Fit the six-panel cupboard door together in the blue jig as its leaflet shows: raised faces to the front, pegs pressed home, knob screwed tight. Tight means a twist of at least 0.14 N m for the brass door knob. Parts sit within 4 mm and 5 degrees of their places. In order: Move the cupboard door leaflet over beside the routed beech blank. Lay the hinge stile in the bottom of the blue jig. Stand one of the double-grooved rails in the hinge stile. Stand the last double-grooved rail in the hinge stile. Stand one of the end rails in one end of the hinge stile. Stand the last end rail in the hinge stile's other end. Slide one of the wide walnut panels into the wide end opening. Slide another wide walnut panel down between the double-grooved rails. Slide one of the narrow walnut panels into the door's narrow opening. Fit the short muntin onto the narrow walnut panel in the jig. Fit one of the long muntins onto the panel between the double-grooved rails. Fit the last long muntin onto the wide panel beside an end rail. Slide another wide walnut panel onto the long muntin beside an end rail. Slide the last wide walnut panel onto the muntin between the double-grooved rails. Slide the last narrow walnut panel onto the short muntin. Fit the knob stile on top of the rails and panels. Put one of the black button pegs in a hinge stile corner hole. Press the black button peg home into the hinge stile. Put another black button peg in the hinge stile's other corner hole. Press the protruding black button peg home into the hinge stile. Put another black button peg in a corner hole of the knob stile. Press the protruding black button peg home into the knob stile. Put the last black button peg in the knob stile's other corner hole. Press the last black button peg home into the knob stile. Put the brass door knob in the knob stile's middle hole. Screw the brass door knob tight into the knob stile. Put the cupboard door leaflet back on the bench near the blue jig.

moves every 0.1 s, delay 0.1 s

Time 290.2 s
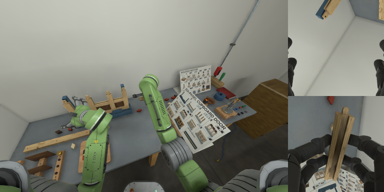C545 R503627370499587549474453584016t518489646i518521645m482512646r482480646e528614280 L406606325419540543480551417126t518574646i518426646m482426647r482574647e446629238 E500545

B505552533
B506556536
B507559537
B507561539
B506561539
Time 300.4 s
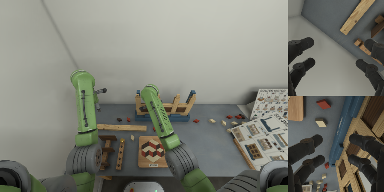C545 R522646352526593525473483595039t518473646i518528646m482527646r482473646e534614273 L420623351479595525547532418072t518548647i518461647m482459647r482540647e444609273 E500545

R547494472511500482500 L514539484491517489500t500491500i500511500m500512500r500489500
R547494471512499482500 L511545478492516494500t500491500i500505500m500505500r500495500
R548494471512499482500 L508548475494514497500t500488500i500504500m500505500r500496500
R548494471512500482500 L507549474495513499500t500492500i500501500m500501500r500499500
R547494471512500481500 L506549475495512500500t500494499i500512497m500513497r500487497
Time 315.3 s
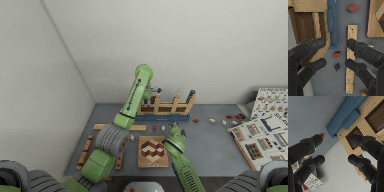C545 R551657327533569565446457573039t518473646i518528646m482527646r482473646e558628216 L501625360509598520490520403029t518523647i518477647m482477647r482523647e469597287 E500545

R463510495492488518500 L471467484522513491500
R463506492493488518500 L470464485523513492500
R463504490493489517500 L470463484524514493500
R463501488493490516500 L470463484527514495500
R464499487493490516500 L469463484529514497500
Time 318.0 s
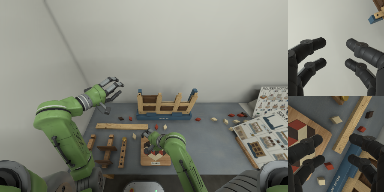C546 R502658311457581540452442565039t518473646i518528646m482527646r482473646e557624216 L466578341554523581459591501029t518523647i518477647m482477647r482523647e442631256 E500545

B484533500
B491519500
hold
hold
hold
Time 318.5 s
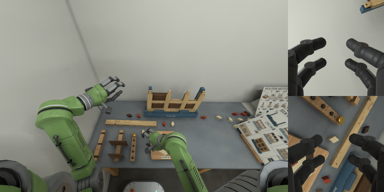C545 R506658313459581541451442565039t518473646i518528646m482527646r482473646e562625218 L469578343555522581461592502029t518523647i518477647m482477647r482523647e448632259 E500545

R502500501500500500500
hold
hold
L492499495
hold
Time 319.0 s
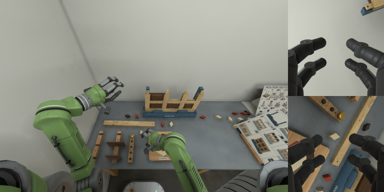C545 R503658312458581541451442565039t518473646i518528646m482527646r482473646e559625217 L466578342555522581460592501029t518523647i518477647m482477647r482523647e444632257 E500545

hold
hold
R491507505497504499500e500508516
R475514508493508497500
R462519510489511495500
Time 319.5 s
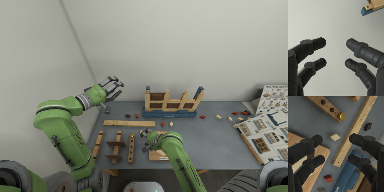C545 R500659313461583540453445569039t518473646i518528646m482527646r482473646e557625219 L466577342555523581460592501029t518523647i518477647m482477647r482523647e443631257 E500545

R454520511487514493500
R450519510486517493500
R447516508486517493500
R447513505486516493500
R445511501486516494500
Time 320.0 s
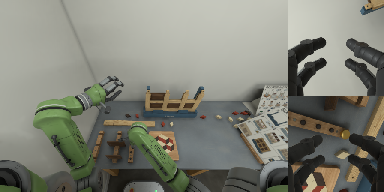C545 R476670318482595526470469590039t518473646i518528646m482527646r482473646e544625245 L467577342555523581460592501029t518523647i518477647m482477647r482523647e444631257 E500545

R445509499486516494500
R446508497486516494500
R457508497487515495500
R470508498489513496500
R486505498493508498500
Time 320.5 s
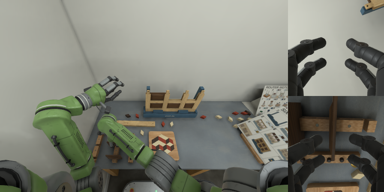C545 R451675317499600505495495600039t518473646i518528646m482527646r482473646e516614266 L467577342555523581460592501029t518523647i518477647m482477647r482523647e445631257 E500545

R497501498
hold
hold
hold
hold
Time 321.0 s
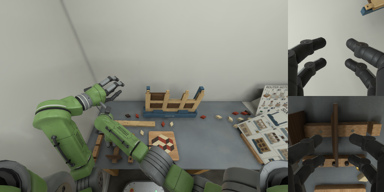C545 R448676316500600501500499600039t518473646i518528646m482527646r482473646e510611270 L467577342555523581460592501029t518523647i518477647m482477647r482523647e444631257 E500545

R499508499e498497501 Le502496494
R498517498501500499500e497502500 Le502496493
R499520498
R501521498
R501518499
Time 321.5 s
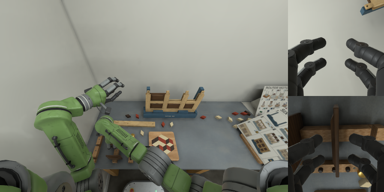C545 R448684316502600501500499600039t518473646i518528646m482527646r482473646e509613270 L467579342555523581460592501029t518523647i518477647m482477647r482523647e445631255 E500545

R502518499
R501515499
R501512499
R501506499
hold
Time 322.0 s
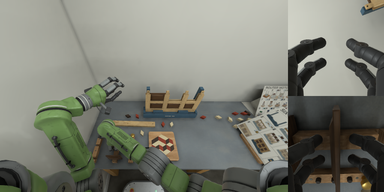C545 R448693316501600501500499600039t518473646i518528646m482527646r482473646e509617270 L467578342555523581460592501029t518523647i518477647m482477647r482523647e445631255 E500545

hold
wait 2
Rt500504500i500496500m500496500r500504500
hold
Rt500504500i500496500
Rt500504500i500496500m500496500r500504500
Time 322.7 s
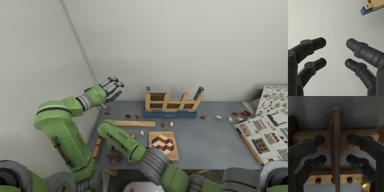C545 R448693316501600501500499600032t518476646i518525646m482524646r482476646e509617270 L467578342555523581460592501029t518523647i518477647m482477647r482523647e445631255 E500545

Rt500504500i500496500m500496500
Rt500504500i500496500r500504500
Rt500504500i500496500m500496500r500504500
Rt500504500i500496500m500496500
Rt500504500i500496500r500504500
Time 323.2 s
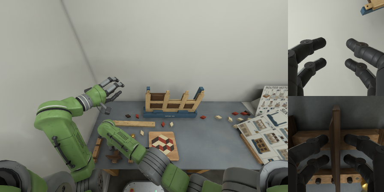C545 R448693316501600501500499600021t518482646i518519646m482519646r482481646e509617270 L467578342555523581460592501029t518523647i518477647m482477647r482523647e445631255 E500545

Rt500504500i500496500m500496500r500504500
Rt500504500i500496500m500496500
Rt500504500i500496500r500504500
Rt500504500i500496500m500496500r500504500
Rt500499500i500501500m500496500
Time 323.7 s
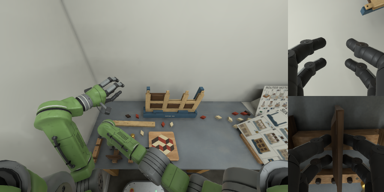C545 R448693316501600501500499600011t518487647i518514646m482514646r482486646e509617270 L467578342555523581460592501029t518523647i518477647m482477647r482523647e445631255 E500545

Rt500501500i500499500m500501500r500499500
R501500499t500507497i500491496m500492497r500508497
Rt500513495i500482493m500484493r500516493
Rt500517492i500477489m500478489r500522489
hold
Rm500480490
Rt500515493
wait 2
R501488499
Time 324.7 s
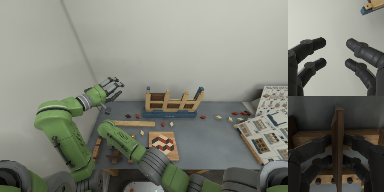C545 R448693316501600501500499600007t518489646i518513646m482512646r482489645e509617270 L467578342555523581460592501029t518523647i518477647m482477647r482523647e445631255 E500545

R501477499
R500471499
R502470500500500501500
R511472507501501503500
R522475516503502505500
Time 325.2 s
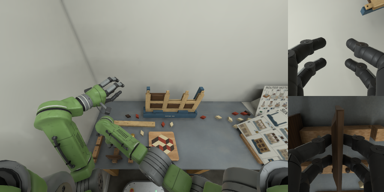C545 R448682316500600502500498600007t518489646i518513646m482512646r482489645e510613270 L467578342555522581460592501029t518523647i518477647m482477647r482523647e445631255 E500545

R533481524504503505500
R539485529504502505500
R542487530503501504500
R542485529503501502500
R541484527503501501500
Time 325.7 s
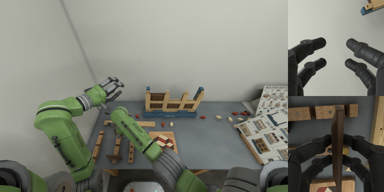C545 R464672329491599508504493600007t518489646i518513646m482512646r482489645e523614269 L467578342555523580460592501029t518523647i518477647m482477647r482523647e445631255 E500545

R542483526504501501500
R542482525504501501500
R543480523503500500500
R543479523503500500500
R542478522504500500500
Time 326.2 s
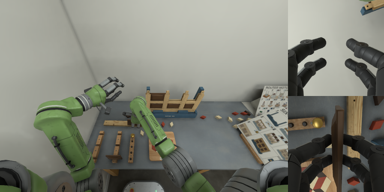C545 R486663344488598514505487599007t518489646i518513646m482512646r482489645e532613269 L467578342555522581460592501029t518523647i518477647m482477647r482523647e445631255 E500545

R542477521504500500500
R542475520503500499500
R541474519503500499500
R541473518504500499500
R541473518504500499500
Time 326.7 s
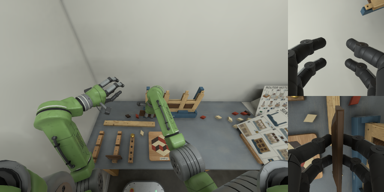C545 R508651356488597519505481598007t518489646i518513646m482512646r482489645e538609272 L467578342555523581460592501029t518523647i518477647m482477647r482523647e444631255 E500545

R541473517504500498500
R541472517504500498500
R541471516504499498500
R541471516504499498500
R541471516504499498500
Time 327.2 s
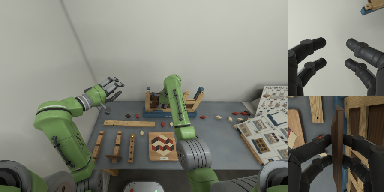C545 R529636366489596526503474597007t518489646i518513646m482512646r482489645e544604278 L467578342555523581460592501029t518523647i518477647m482477647r482523647e444631255 E500545

R540471516504500498500
R540470515505500497500
R540471515506499496500
R539472516506498496500
R533478514507498495500
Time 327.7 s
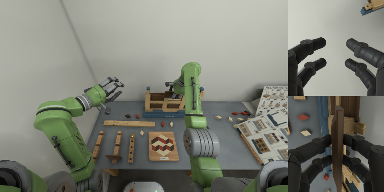C545 R551621375493594534501466594007t518489646i518513646m482512646r482489645e551596285 L467578342555523581460592501029t518523647i518477647m482477647r482523647e444631255 E500545

R526484511508498494500
R514491506506499495500
R504496501
hold
hold
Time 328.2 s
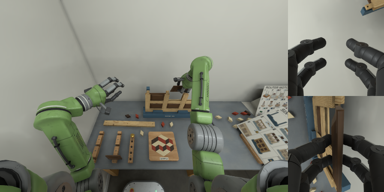C545 R562614381498591542495458591007t518489646i518513646m482512646r482489645e554595288 L467578342555523581460592501029t518523647i518477647m482477647r482523647e444631255 E500545

hold
R500499499
hold
hold
R499499498
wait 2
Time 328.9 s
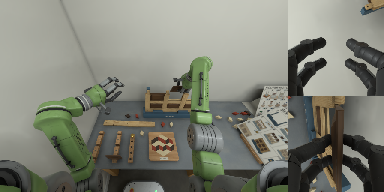C545 R562614381498591542495458590007t518489646i518513646m482512646r482489645e554596288 L467578342555523581460592501029t518523647i518477647m482477647r482523647e444631255 E500545

hold
R500505502501499500500
R500511505502498500500
R501510504e501510502
R502505501t500516492r500520491e501507503 Le499501502
